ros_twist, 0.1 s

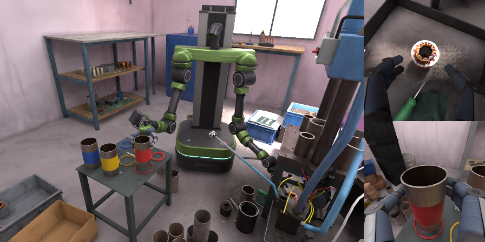R 692 -338 546, 98 10 -17, 10 -100 0, 71, tips 0 -42 145, 12 45 147, -12 46 147. L 440 553 95, 4 61 -79, 100 -7 0, 84, tips 0 51 146, 12 -50 147, -12 -50 147. Base. Camera 1541 -83 1119, -89 -7 -45, -10 99 4

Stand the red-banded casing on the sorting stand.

right_twist: {linear: {x: 0.000, y: 0.000, z: -0.065}, angular: {x: 0.00, y: 0.00, z: 0.00}}
right_gripper: {position: 0.056}
right_thumb: {thumb_x: 0.000, thumb_y: 0.000, thumb_z: 0.000}
right_index: {index_x: 0.000, index_y: 0.000, index_z: 0.000}
right_middle: {middle_x: 0.000, middle_y: 0.000, middle_z: 0.000}
left_twist: {linear: {x: 0.003, y: 0.053, z: -0.067}, angular: {x: 0.00, y: 0.00, z: 0.00}}
left_gripper: {position: 0.085}
left_thumb: {thumb_x: 0.000, thumb_y: 0.000, thumb_z: 0.000}
left_index: {index_x: 0.000, index_y: 0.000, index_z: 0.000}
left_middle: {middle_x: 0.000, middle_y: 0.000, middle_z: 0.000}
cmd_vel: {linear: {x: 0.000, y: 0.000}, angular: {z: 0.00}}
